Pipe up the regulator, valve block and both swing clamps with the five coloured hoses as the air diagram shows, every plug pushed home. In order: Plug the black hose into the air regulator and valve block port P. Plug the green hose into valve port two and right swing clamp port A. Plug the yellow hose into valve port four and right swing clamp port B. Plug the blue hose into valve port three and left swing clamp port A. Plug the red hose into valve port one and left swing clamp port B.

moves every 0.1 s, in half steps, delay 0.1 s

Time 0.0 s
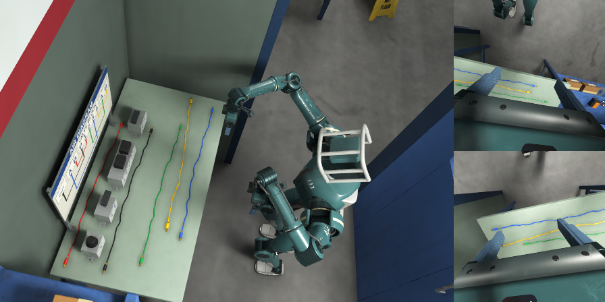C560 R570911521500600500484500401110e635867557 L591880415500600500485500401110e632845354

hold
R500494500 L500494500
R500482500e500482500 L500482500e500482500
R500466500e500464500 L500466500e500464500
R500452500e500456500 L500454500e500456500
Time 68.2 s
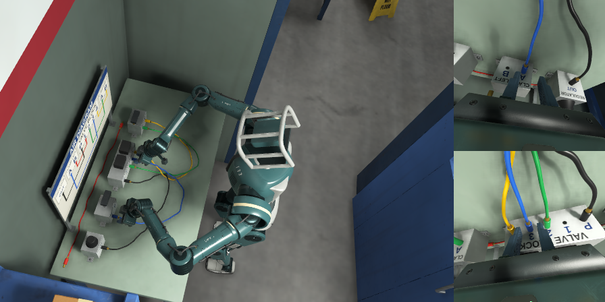C560 R465959490451586509483501401032e535887542 L456950412451587507490502401036e523880349

R528464504 L520470433504466493500
R534466510 L520472433503464490500
R538468514 L520470433502466492500e530486471
R539472517 L521472434502466492500e528486475
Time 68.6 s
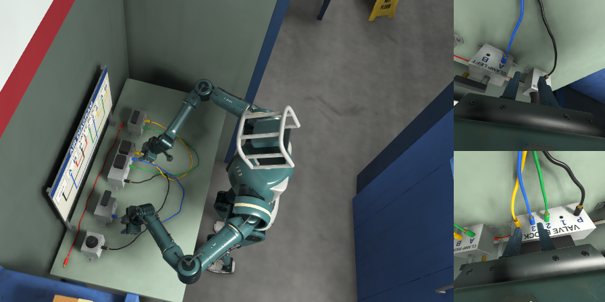C560 R472951491451586509483501401032e537882547 L460943398455589497516505401036e530878341

R539474517500502500500 L521472434504464493500e531490474
R539474517 L520472436504466493500
R539474520 L521472434502466492500
R539474520 L521472434502466492500
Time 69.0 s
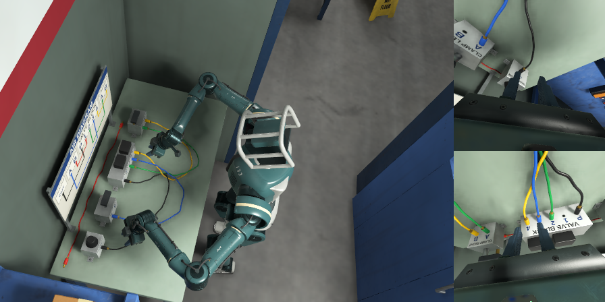C560 R480945495451586509483501402032e542878554 L465937383462592488541506409036e537875335

R538474519 L520470436502466492500
R539474517 L520470436502466492500
R539476517 L520472436504466493500
R538476519 L520472436503466495500
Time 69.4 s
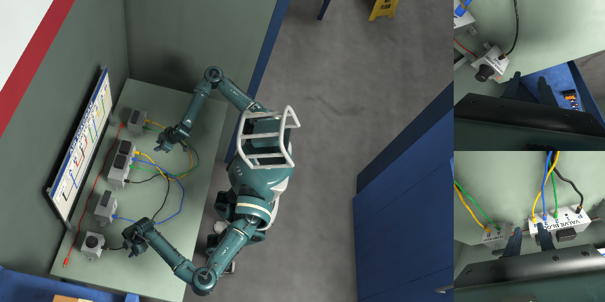C560 R489939499451586509483500402032e547874560 L469930368472594482564504423036e544875330

R534478517 L520470436501466494500
R529480514 L519470437502466492500
R524484511 L520474440502468492500
R519488511 L518478448501472494500
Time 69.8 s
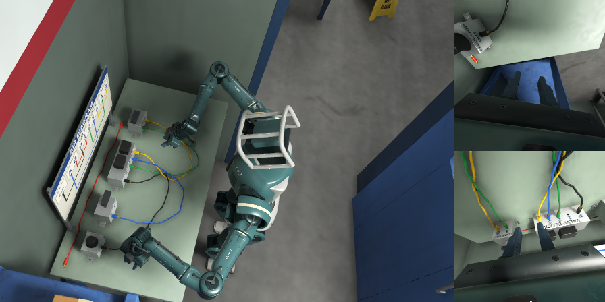C560 R497934502451587509483500402032e553872565 L474923354482596478582502443036e549875327

R514492508 L512482463502480497500
R509494505 L507490479501488498500
hold
L499500497
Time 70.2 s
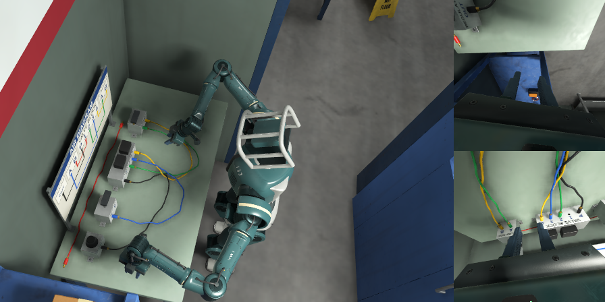C560 R500932504451587509482500402032e555871567 L477920345489597477590500457036e551875326

hold
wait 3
L499502502
hold
hold
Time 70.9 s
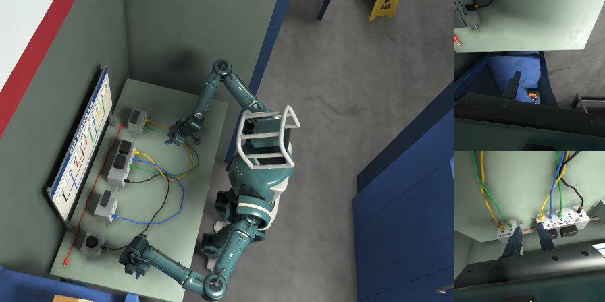C560 R500931504451587509482500402032e555871567 L477920345489597476590500457036e551875326

hold
B500502498
B501506491
B502513481
B504520472
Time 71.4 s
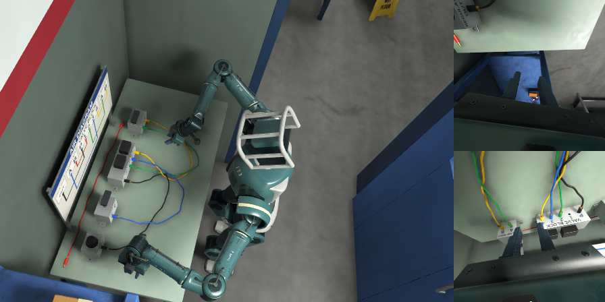C560 R500931504451587510481500402032e556871567 L475920345489597477590500456036e549875326

R499500497 B505526465
B506530460
B507532456
B507533455
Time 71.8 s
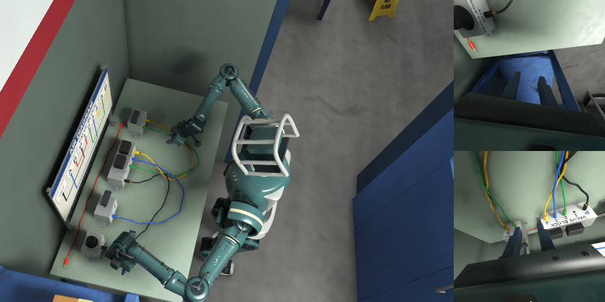C560 R502931505452587515471500404032e565871561 L461920349486597478585500447036e533875322

B507531457
L500500500 B506529460
B505524466
B504519474
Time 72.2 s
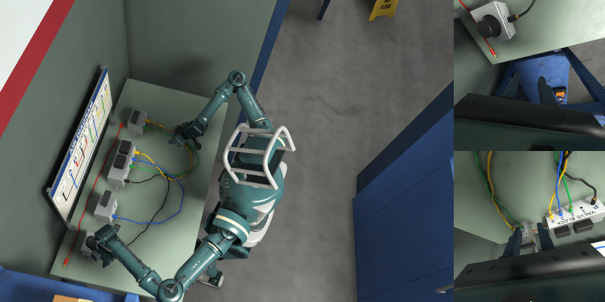C560 R505931505455587521459500409032e574871553 L443920356484597480577500436036e511875320

B502512483
B501506492
hold
hold
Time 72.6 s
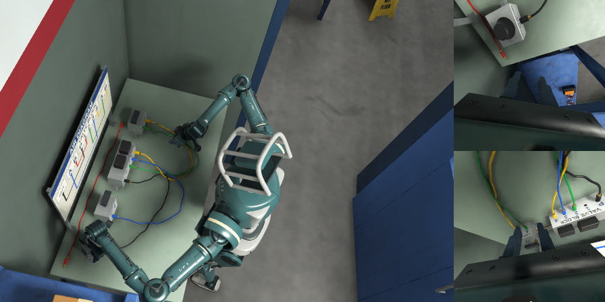C560 R506932505456587524454500411032e578871549 L436920360482597481573500432036e501875320

hold
hold
L482508504500496500500
L463518509502492501500
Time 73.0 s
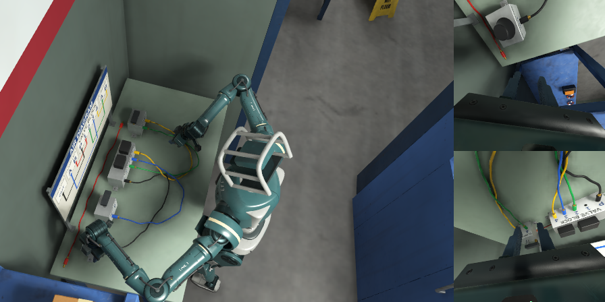C560 R506931505456587523454500411032e578871549 L436920360482597481573500432036e501875320

L440530512502488501500
L423538514503484502500
L416546519503482502500
L416552519502484504500
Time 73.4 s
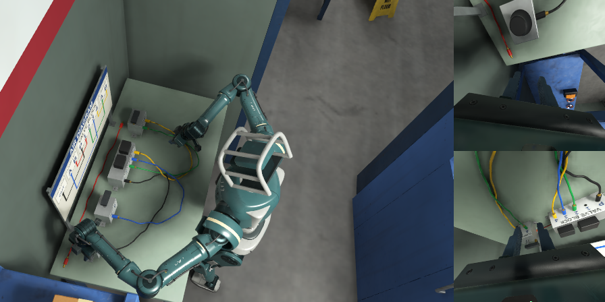C560 R506931505456587523454500411032e578871549 L424926363484597481579501439036e494875329

L425564515502488504500
L439576511502490504500
L454584508e470532557
L468582507e480528548
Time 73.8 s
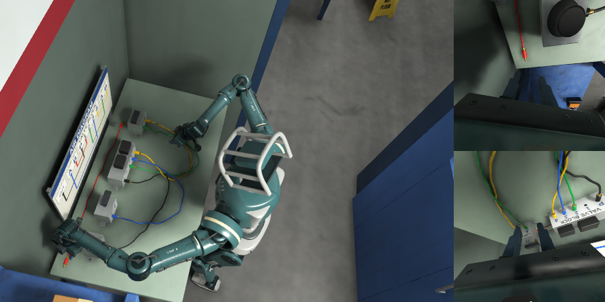C560 R506931505456587523454500411032e578871549 L408941366485597481585503448036e484880344

L479566504e486528536
L486546501
L493522501
hold
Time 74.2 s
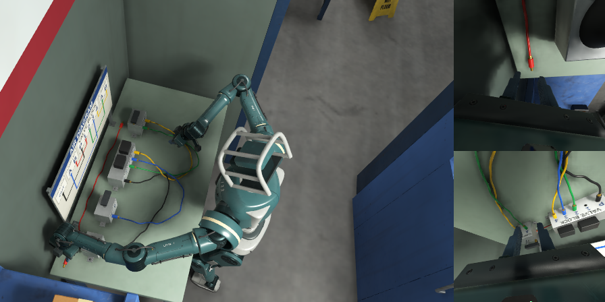C560 R506932505456587523454500411032e578871549 L403956367485597481585503448036e481886353

hold
L500500500
L500504500
L500516500498500499500
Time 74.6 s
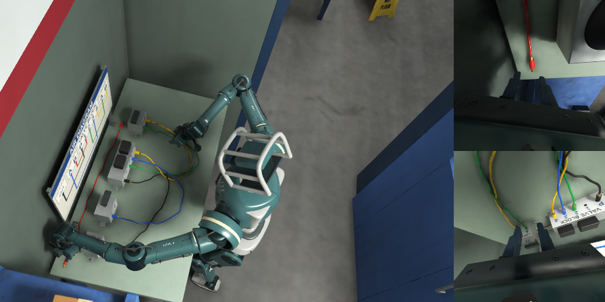C560 R506931505456587523454500411032e578871549 L402956367484597482585504448036e481886353

L500528500
L502544501499498497500
L502554501498498496500
L500552500498500496500
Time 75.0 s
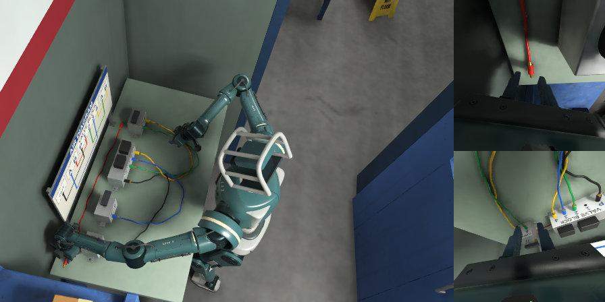C560 R506931505456587523454500411032e578871549 L403964368486597481586502449036e480890356

L500542500
L500530500
L500520500
L500510500
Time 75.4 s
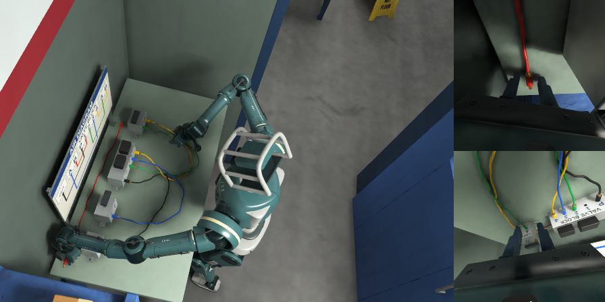C560 R506931505456587523454500411032e578871549 L403973367487597480586500448036e480896362

hold
hold
L500504500500500500464
hold
hold
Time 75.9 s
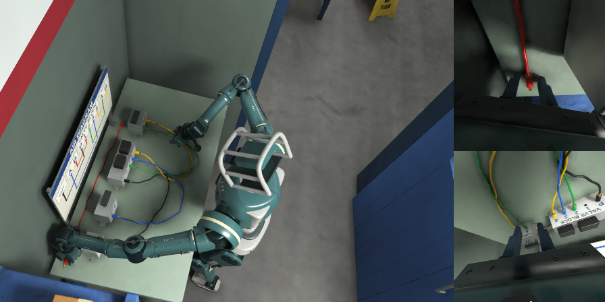C560 R506931505456587523454500411032e578871549 L403973367488597480586500448034e480896362

hold
hold
hold
hold
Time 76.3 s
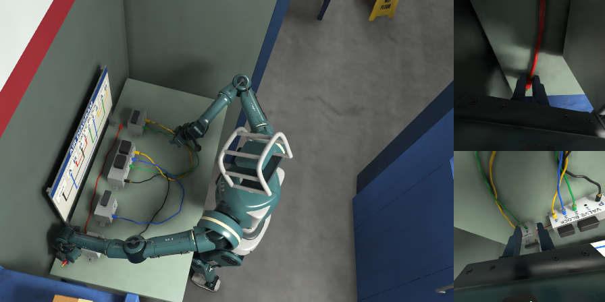C560 R506931505456587523454500411032e578871549 L403973367488597480586500448013e480896362

hold
L500484500
L500460500
L504428498
L509408500e502446460
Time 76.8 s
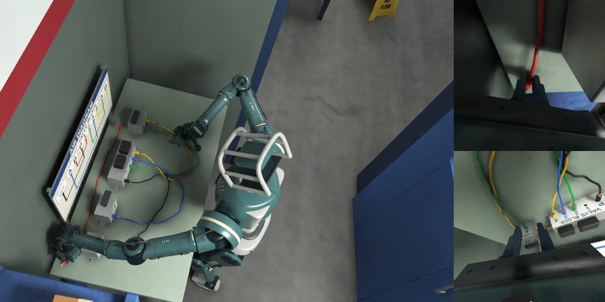C560 R506932505456587523454500411032e578871549 L403969367487597480586500448013e480894360

L519400504e508440454
L529402510e511448451
L537402512e517450454
L539402517498502499500
